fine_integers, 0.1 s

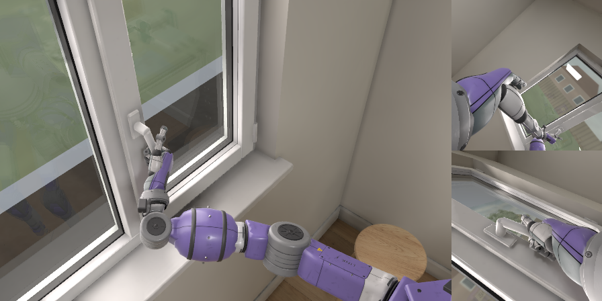R 618 -624 1352, 64 -71 29, -77 -62 16, 0, tips 63 97 78, 23 42 58, 5 43 53, -12 42 51. L 307 97 1529, 34 -94 -3, -94 -34 -2, 96, tips 15 12 123, 21 -106 124, 4 -106 125, -13 -107 122. Camera 442 152 2055, -3 -72 -70, -100 6 -2
61815,-62381,135156,14263,-4966,17885,0,6311,9715,7803,2252,4225,5840,526,4297,5301,-1213,4244,5121,30679,9733,152903,14811,-10595,14627,9600,1504,1197,12309,2111,-10564,12424,395,-10617,12530,-1257,-10691,12154

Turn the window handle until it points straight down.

63773,-60381,135095,14049,-5670,17971,0,6453,9589,7986,2254,4324,5645,556,4498,5344,-1226,4274,4888,30629,9820,152869,14823,-10579,14612,9600,1503,1197,12309,2112,-10564,12424,394,-10617,12530,-1257,-10691,12154
